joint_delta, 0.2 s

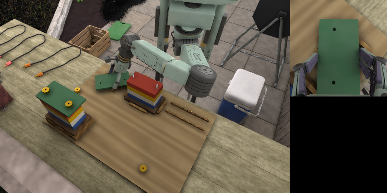R joints -17 107 77 143 92 73 -64, 416 -332 39, 16 -38 -91, -92 -39 0, 97. Torso joints 617. Base. Camera 1076 -22 824, -59 -13 -80, -21 98 0

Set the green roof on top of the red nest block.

R500500500500500500500490 B500500500
